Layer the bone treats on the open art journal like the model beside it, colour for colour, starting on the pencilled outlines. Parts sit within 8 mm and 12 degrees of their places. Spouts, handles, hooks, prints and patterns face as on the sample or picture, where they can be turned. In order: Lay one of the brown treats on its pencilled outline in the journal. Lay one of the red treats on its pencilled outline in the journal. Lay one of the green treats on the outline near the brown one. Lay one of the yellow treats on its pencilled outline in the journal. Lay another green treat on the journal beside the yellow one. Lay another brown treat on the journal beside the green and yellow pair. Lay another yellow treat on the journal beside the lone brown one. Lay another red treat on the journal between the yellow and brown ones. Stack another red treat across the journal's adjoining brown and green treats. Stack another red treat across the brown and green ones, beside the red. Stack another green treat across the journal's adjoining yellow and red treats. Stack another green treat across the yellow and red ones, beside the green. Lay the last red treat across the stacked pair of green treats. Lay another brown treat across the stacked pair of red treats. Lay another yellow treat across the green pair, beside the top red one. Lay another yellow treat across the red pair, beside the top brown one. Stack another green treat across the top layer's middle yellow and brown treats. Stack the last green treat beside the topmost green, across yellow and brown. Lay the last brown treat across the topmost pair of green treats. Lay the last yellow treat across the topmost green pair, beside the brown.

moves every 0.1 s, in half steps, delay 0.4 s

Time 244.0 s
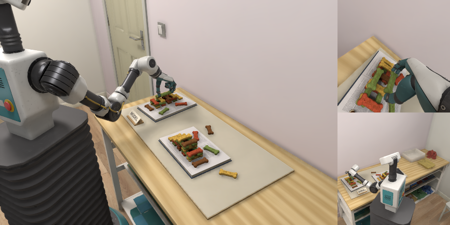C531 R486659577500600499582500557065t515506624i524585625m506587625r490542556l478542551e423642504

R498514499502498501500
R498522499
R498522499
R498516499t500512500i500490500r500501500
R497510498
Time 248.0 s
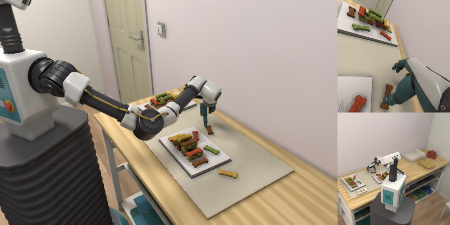C531 R535668516500600501499499600078t515500625i524593626m506593625r490540566l479539559e474624445

hold
R497496498
hold
R497504498
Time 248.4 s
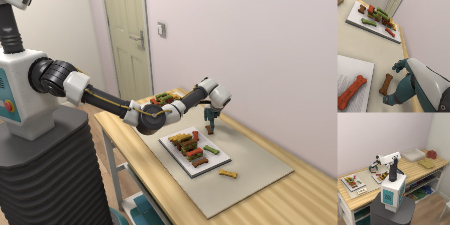C531 R540670511500600500489500599078t515500625i524593626m506593625r490540566l479539559e476622447

R497516498
R496528499
R496532499
R496526499500500500500
R497518498
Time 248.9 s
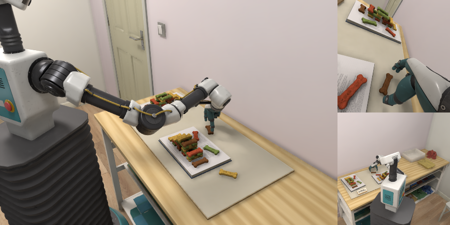C531 R540671511500600500489500599078t515500625i524593626m506593625r490540566l479539559e476622448

R497510498
R497506498
Rm500501501
hold
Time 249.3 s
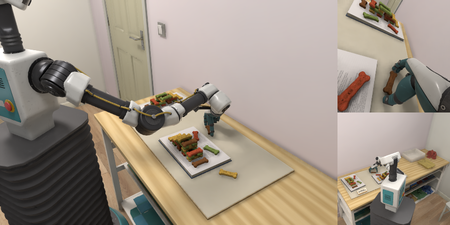C531 R540677511500600500489500599078t515500625i524593626m506593625r490540566l479539559e475624450

hold
Rt500505500i500496500m500495501
hold
Ri500496500
Rt500505500i500496500m499495500
Rt500506500i500496500
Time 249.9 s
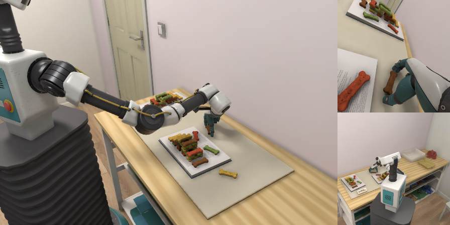C531 R540677511500600501489499599076t515501624i524592626m507592625r490540566l479539559e475624450

Ri500495500m499499500
Rt500506500
Rt500506500i500495500
Rt500507500
Rt500502500i500495500
Ri500495500
Rt500505500i500498500
Rt501510500i500496500m500496500r500501499l500500499
Rt501515500i500494500m500494500r500500497l500500497
Rt501515500i499493500m500493500
Ri499492500m500494500r500500497l501500497
Rt500513500i499491500r500500497
Rm500495500l501501498
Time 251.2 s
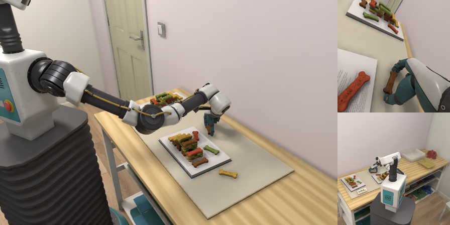C531 R540678511500600501489499599070t515505624i524588625m507592625r490540565l479539559e475624451

Rr500500497l500500498
hold
R496500499i499491500r499501497l500500498
R496496499499500502500
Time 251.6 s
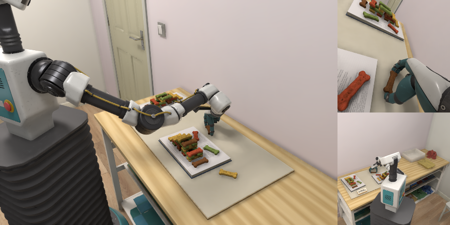C531 R540677511500600500489500599066t515508624i524588625m507589625r491540562l479539556e475624451

R496492499
R496486499500502500500t501513499r500501499l500501499
R493478503500508500500
R489472509500516500500
R483472515500526500500r500501499l500501499
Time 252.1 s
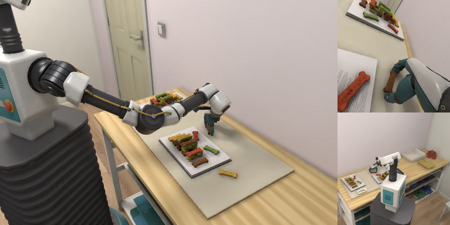C531 R540677511500600500489500599065t514508624i524587625m506588625r490541558l479540553e475624451

R479472520500532500500
R477474523501538498500
R475476527501540498500
R475478527500542500500
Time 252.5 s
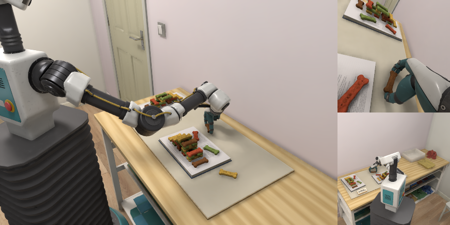C531 R539675512499600500494500600064t514508624i524587625m506588625r490541557l478541552e475624448

R478480526500542500500
R477482528500542500500
R477482528500542500500
R477480528500542500500
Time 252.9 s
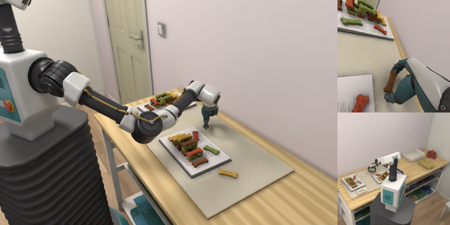C531 R535670516500600500518500598064t514508624i524587625m506588625r490542556l478542551e472626440

R477482528500542500500
R475482527500542500500
R476484525500542500500
R478484526501540498500
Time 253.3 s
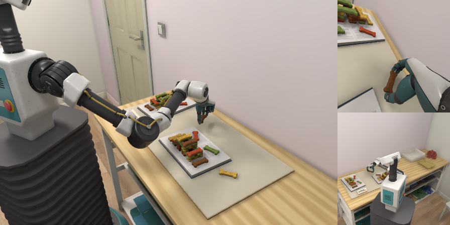C531 R531667521500600499545501589064t514508624i524587625m506588625r490542556l478542551e469631440

R478484526501540498500
R476484525500540500500
R475484527500542500500
R477486528498542499500t502513499r499501499
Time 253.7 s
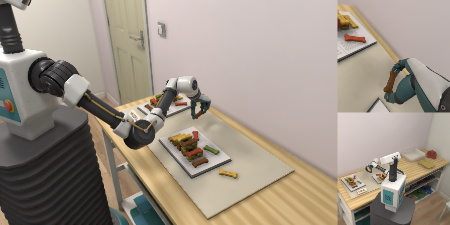C531 R527664526499600500569501573064t514508624i524587625m506588625r490542556l478542551e464638447

R478486526498542499500
R478486526498542499500
R476486525500542500500
R476488525500540500500
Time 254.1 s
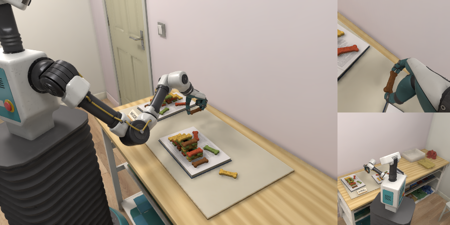C531 R523662532499600501586500551064t514508624i524587625m506588625r490542556l478542551e457644460

R478488526500540500500
R478488526498540499500
R478488526498542499500
R476488525500542500500
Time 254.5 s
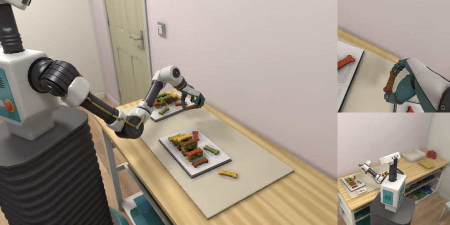C531 R519660537500600500597500525064t515508624i524587625m506588625r489543556l478542551e449646475

R475490527500542500500
R478490526500540500500
R478490526500542500500
R478490526500542500500
